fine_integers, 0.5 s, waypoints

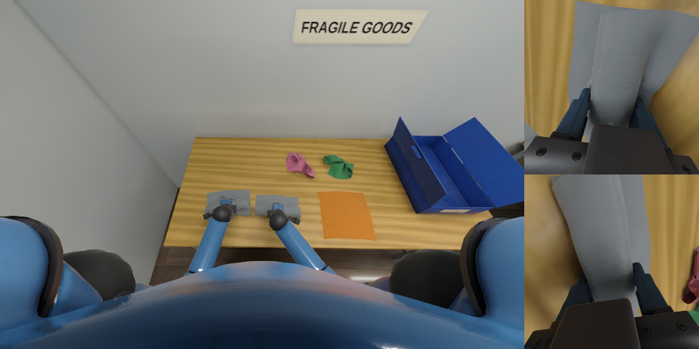R 422 -75 32, 52 -4 -85, 85 -7 52, 56. L 446 172 32, 51 5 -86, -85 -8 -51, 55. Base. Head 0 58. Camera 98 0 902, 53 0 -85, 0 -100 0
42226,-7506,3198,19777,18243,5156,5554,44618,17210,3219,-19985,18106,-5024,5516,0,0,0,-13,10111

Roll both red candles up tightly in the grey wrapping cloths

42307,-7645,3301,21731,20056,2433,4735,44670,17169,3490,-21902,19856,-2386,4732,-12,-3,1,-10,10110
